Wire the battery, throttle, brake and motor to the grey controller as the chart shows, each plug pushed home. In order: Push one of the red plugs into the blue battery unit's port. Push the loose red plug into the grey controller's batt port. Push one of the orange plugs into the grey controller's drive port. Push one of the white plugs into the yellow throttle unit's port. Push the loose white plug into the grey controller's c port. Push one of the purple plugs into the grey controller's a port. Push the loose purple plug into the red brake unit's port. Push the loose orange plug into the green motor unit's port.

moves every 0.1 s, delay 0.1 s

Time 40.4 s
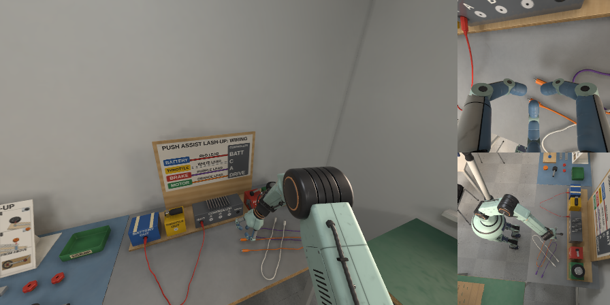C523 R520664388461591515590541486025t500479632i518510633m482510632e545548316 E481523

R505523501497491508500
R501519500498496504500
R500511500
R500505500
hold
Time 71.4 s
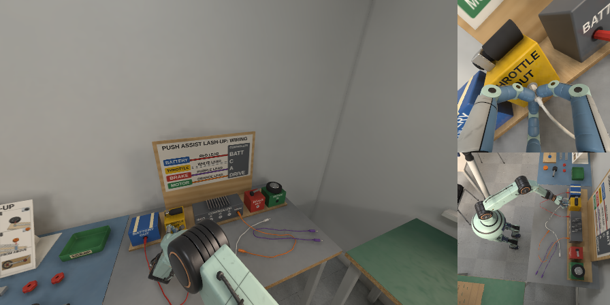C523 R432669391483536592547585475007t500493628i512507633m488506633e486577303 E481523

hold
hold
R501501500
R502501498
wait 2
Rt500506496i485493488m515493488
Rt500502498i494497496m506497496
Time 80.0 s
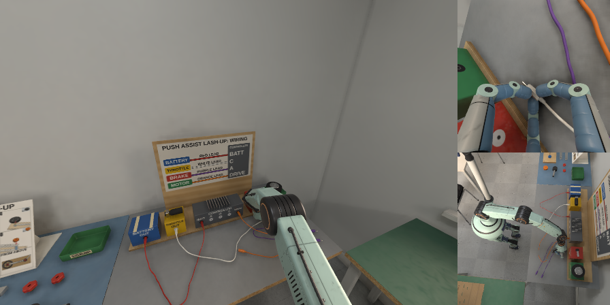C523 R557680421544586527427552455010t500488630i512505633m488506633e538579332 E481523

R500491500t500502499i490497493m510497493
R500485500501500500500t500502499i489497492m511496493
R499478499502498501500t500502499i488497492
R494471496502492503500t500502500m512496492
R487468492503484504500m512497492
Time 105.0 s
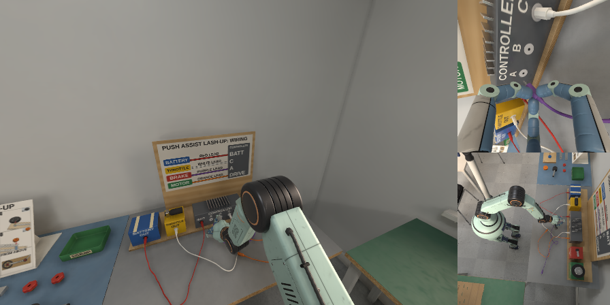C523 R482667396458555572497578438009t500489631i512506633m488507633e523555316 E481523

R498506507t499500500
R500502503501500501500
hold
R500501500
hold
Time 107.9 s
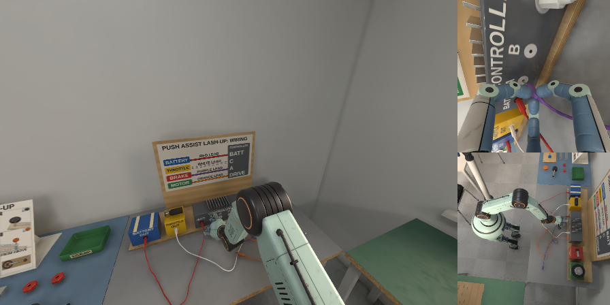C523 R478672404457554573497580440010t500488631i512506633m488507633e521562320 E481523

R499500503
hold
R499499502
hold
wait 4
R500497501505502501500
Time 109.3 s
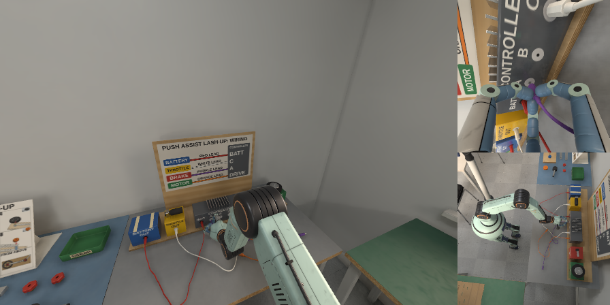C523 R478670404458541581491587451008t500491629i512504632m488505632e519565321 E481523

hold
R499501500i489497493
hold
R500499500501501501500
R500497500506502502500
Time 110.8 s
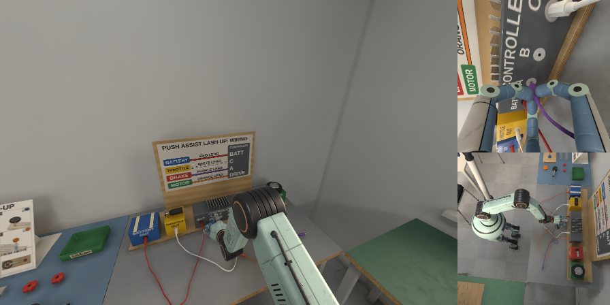C523 R478669404459538583490588454008t500491629i512505632m487504632e519565321 E481523

R499502504
R498501506
R498501506
R498500506
R497500507
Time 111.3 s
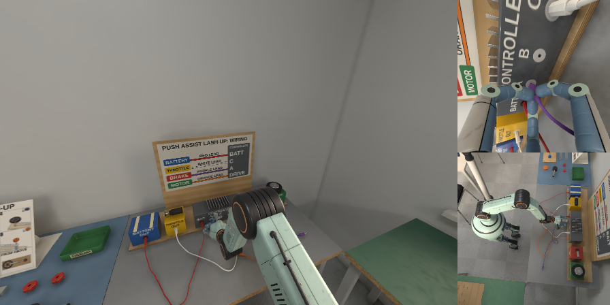C523 R477669406459538583490588454007t500492629i512505632m488505632e518566321 E481523

R497500508
R497501509
R497500509
R497500509t500505497m520492484
R496500510
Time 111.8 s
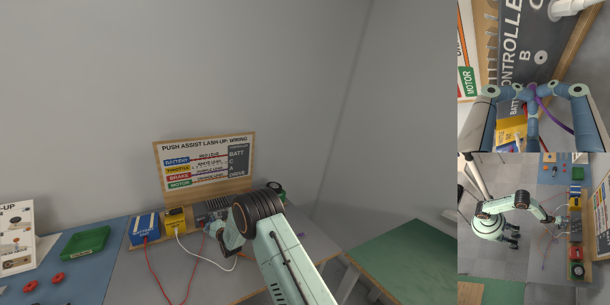C523 R477669408459539583490588454007t500492628i512506632m488505632e518567322 E481523

Rt500506497m518491485
R499501501500500500500
hold
hold
hold
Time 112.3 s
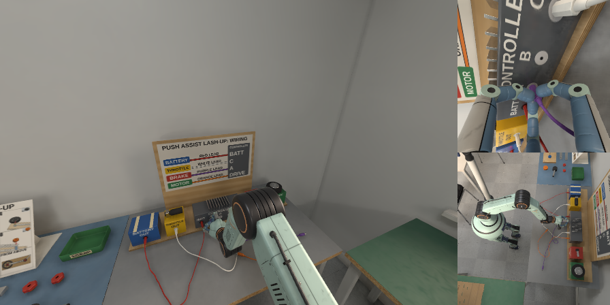C523 R477669408459539582490588454007t500493626i512506633m488505632e519567322 E481523

hold
hold
R499500501501500500500
R500500499
R500500497
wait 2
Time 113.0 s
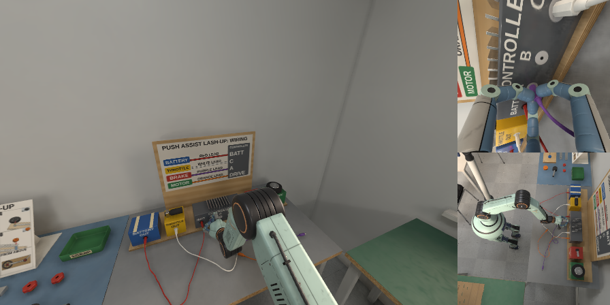C523 R477669407459538583490588454007t500493627i512505633m488505632e518567321 E481523

Rt500505498i485493488m514494489
Rt500502499i494497496m505498496
Rt500499500i501500500m499500500
Rt500497500i503502500m497502500
Rt500494501i504503500m495503500
Rt500491503i505505499m495505500
Rt500492503
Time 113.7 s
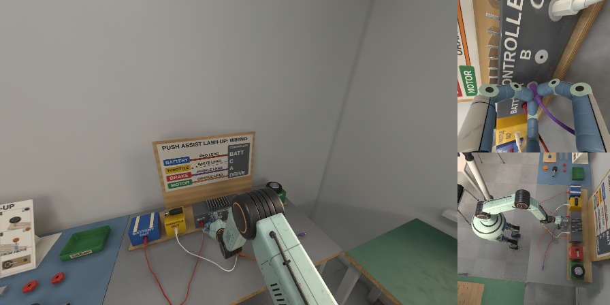C523 R477669407459538583490588454011t500490627i515506633m486506632e518567321 E481523

Rt500494503i502503500
Ri500501500
Rt500498502m500501500
R501500499
R502498497
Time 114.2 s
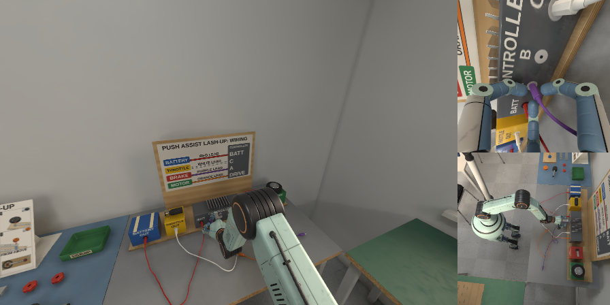C523 R477669407459538583490588454025t500480632i518510633m482510632e518567321 E481523

R502495494
R504490489499500500500
R506486484498500500500
R508483478495503504500
R510482474492507508500
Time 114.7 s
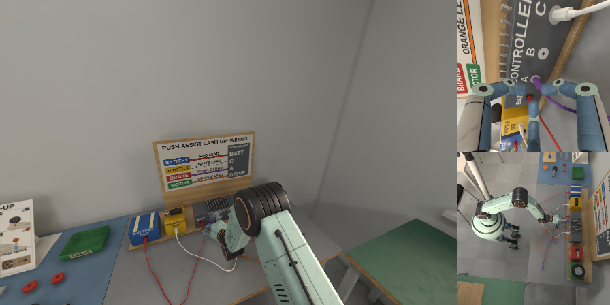C523 R479665402459539582490588453025t500480633i518510633m482510632e520561319 E481523

R515485478490513514500
R521490485489518518500
R524495491489521520500
R524498495490521520500
R523499497491521521500
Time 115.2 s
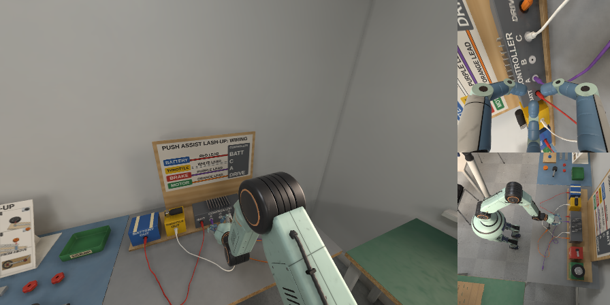C523 R490659392471545585449568447025t500480633i518510633m482510632e522550311 E481523

R523499498492522521500
R522499499493522521500
R520500500494522521500
R520500500495522521500
R519500500496521521500
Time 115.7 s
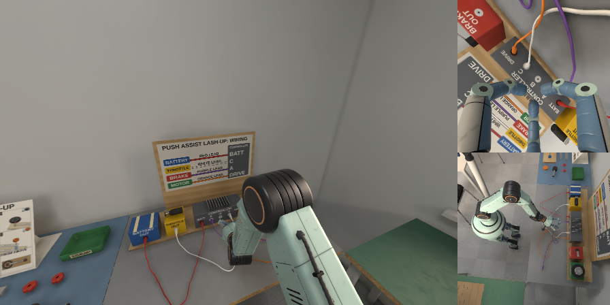C523 R502658391486548586413535466025t500480633i518510633m482510632e524547309 E481523

R518500500497522521500
R518500500497522522500
R517500500498522522500
R517500500499522521500
R517500500500522521500
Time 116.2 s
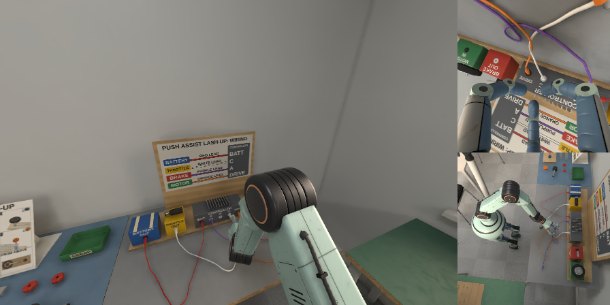C523 R512658391501551586400494505025t500480633i518510633m482510632e525545309 E481523

R517500500501522521500
R516500501502522521500
R516500501502522521500
R516500501503523521500
R516500500504523521500
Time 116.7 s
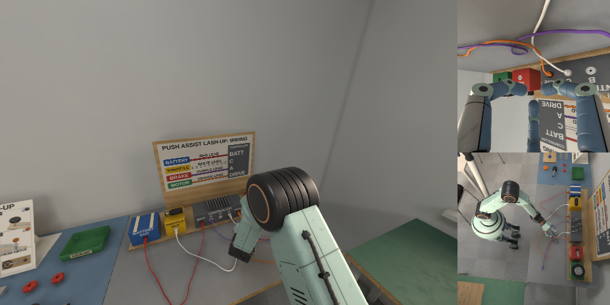C523 R523658391517553583425452547025t500480633i518510633m482510632e525545308 E481523

R515501500504522521500
R515501501505522521500
R515500501506522520500
R515500501506522520500
R515500501506523520500
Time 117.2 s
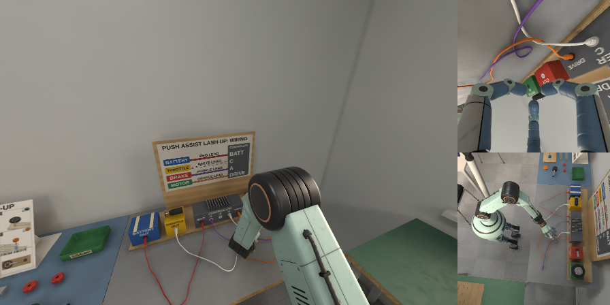C523 R532659391530556578475426563025t500480633i518510633m482510632e526545309 E481523

R515500501507523520500
R515501501508523519500
R515501501508523519500
R514500501509522519500
R514500501509522518500
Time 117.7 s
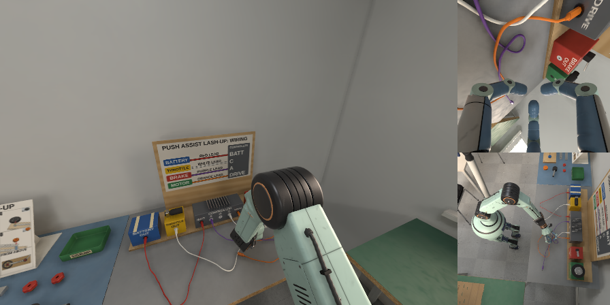C523 R540659392541559570531419550025t500480633i518510633m482510632e528546310 E481523

R514501500509523518500
R514500501510523518500
R515500501510523517500
R515501501511523517500
R514501501511523517500
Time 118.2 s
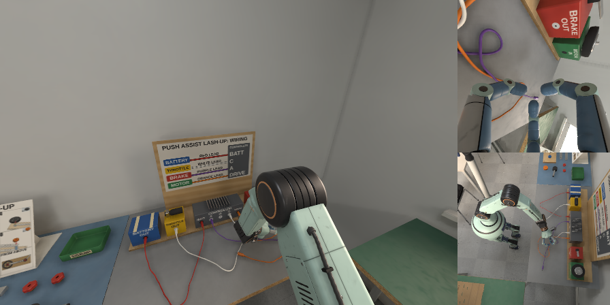C523 R549659392549562561572432512025t500480633i518510633m482510632e530546311 E481523

R514500501511523516500
R515500501512523516500
R515501501512523516500
R515501501512524516500
R514501501512524515500
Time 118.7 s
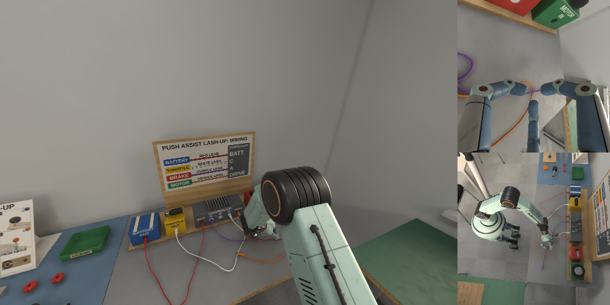C523 R557660393554566552584460463025t500480633i518510633m482510632e533546312 E481523

R515501501512524514500
R515500501513524514500
R515501501513524514500
R516501501513524514500
R516501501513524513500
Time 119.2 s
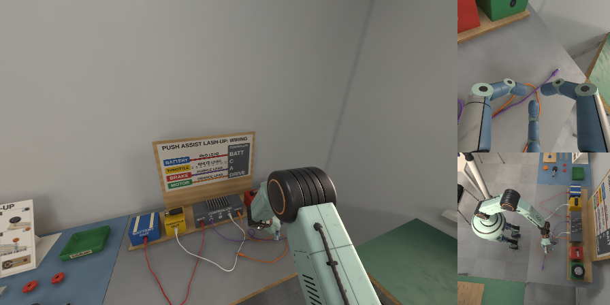C523 R564660393557570543566492425025t500480633i518510633m482510632e537547314 E481523

R516501501513524513500
R516501501513524512500
R516501501513525512500
R517501502513525512500
R517502501513525512500
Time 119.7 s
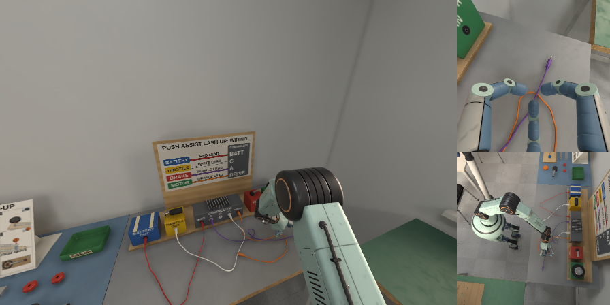C523 R574661393557575533518528406025t500480633i518510633m482510632e541548316 E481523

R518502501514525511500
R518502501514525511500
R518502501513525510500
R519503501513526510500
R520504502513526510500
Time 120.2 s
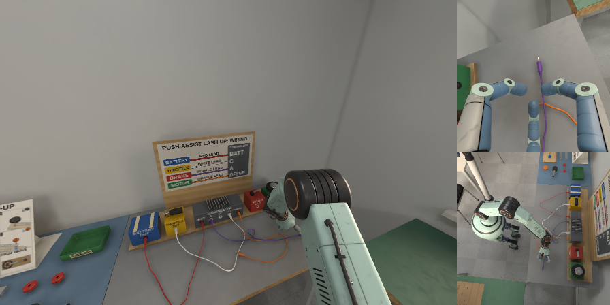C523 R584663394555579526465550421025t500480633i518510633m482510632e547550318 E481523

R521505501513526510500
R522507501513526509500
R521509501512525509500
R517513501511523508500
R511517501508519507500
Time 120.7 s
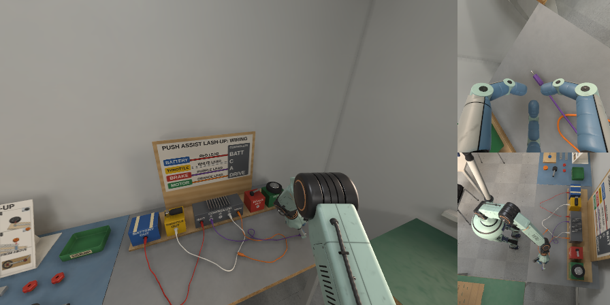C523 R595667394551584519425554462025t500480633i518510633m482510632e554553320 E481523

R506518501504512504500
R502517501501506502500
R500511500
hold
hold
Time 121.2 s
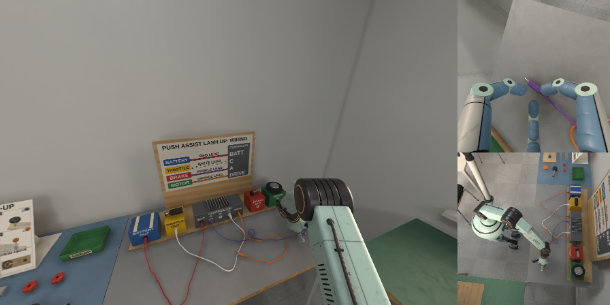C523 R598674395549586515417551477025t500480633i518510633m482510632e557560324 E481523

hold
R500501500
R500502500
R500502500
hold
hold
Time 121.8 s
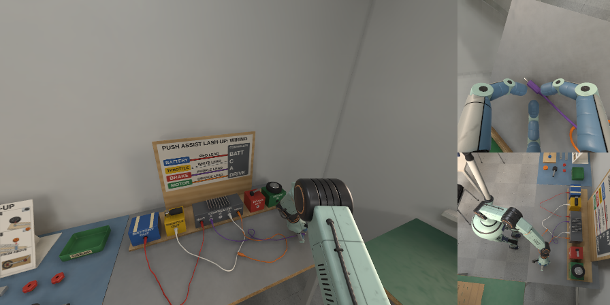C523 R598675395549586515417551477025t500480633i518510633m482510632e557560325 E481523

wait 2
R500501501
R501503502
R502504503500501500500
R503504503
R503504503
R502504503500501500500
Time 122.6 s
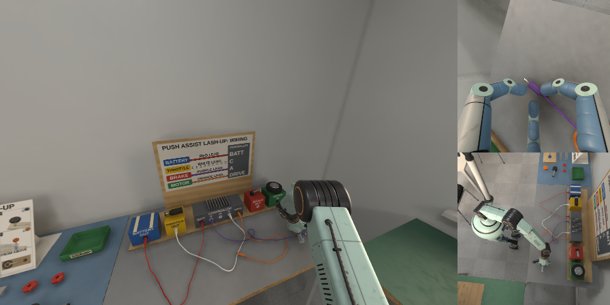C523 R598677396549586514417551478025t500480633i518510633m482510632e557562326 E481523

R502504503
R501505502
R500505501
R500504500
R500504500
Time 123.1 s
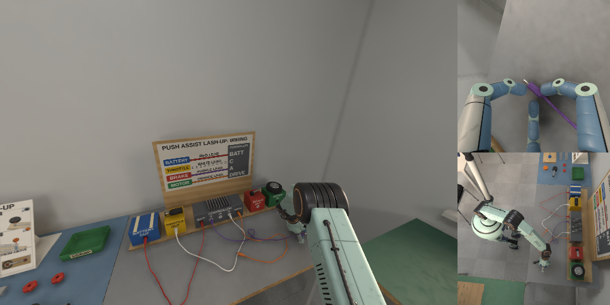C523 R599679397550586514417551478025t500480633i518510633m482510632e558565327 E481523

R500504500
R500503500
R500503500
R500500500
hold
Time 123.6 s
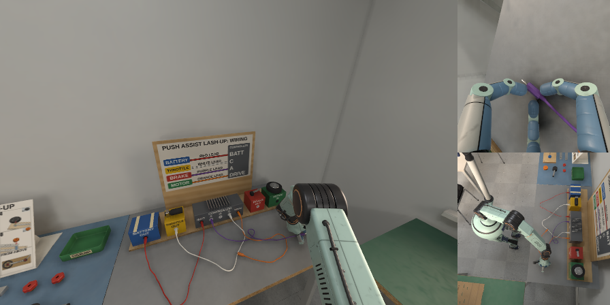C523 R599681397549586514417551478024t500480633i518509632m482510632e558566328 E481523

hold
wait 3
Rt500501500i499500501m501500501
Rt500505500i496498500m504498500
Rt500505500
R500500500499500500500t500505500i495498500m505497500
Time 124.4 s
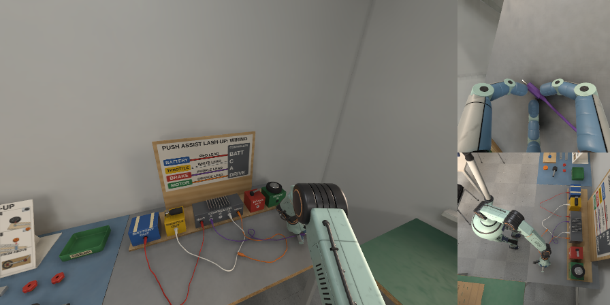C523 R599680397550586514417551478022t500481633i517509633m483510633e558566327 E481523

Rt500504500i496498500m504498500
R500501500t500498500i496498500m504497500
Ri500500499m502499500
Rt500502499i497499498m503499498
Rt500505498i495498497m505498496
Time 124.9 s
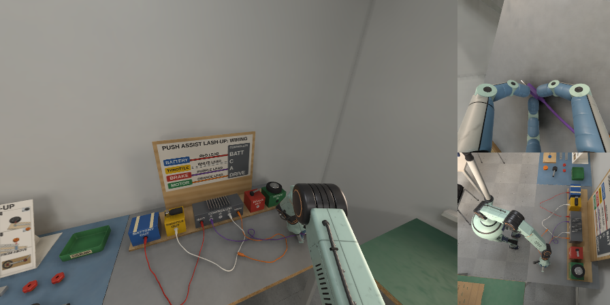C523 R599680397550586513417551478013t500484633i513507633m488506633e558566328 E481523

Rt500505498i494497497m505498496
Ri494497496m506497496
Rt500501500i495498497m505498497
R500498501t500501500i493497495m507497495
R500495500501500500500i492497495m508497494
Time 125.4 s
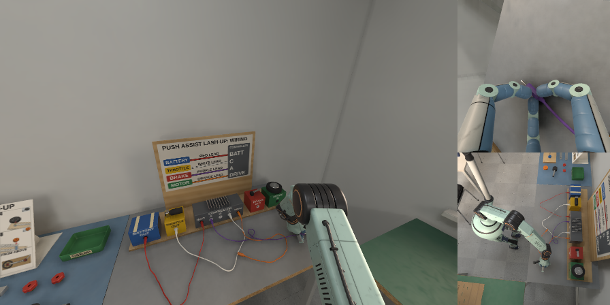C523 R599680397550586513417551478011t500488631i513506633m488506633e558566328 E481523

R500488500t500502500
R500481500502500500500
R496473502503494500500t500501500i491499495m509498495
R491469503503486502500
R483471506503479503500i491499494m510498494
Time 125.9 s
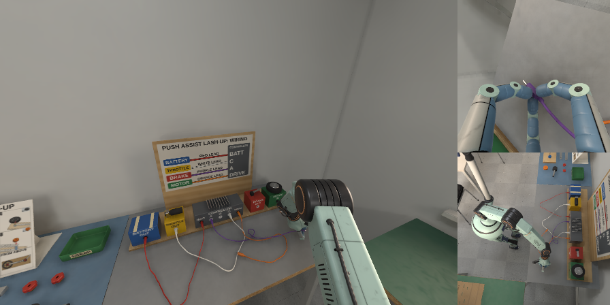C523 R598672397549585518418552477009t500489631i512505632m488505632e557559324 E481523

R476480509503473503500
R472488511503470502500t500501500i489498494m511498493
R472493511504470501500t500502499i488498492m512497492
R473496511505471501500
R473498511506470500500i487498492m512498492
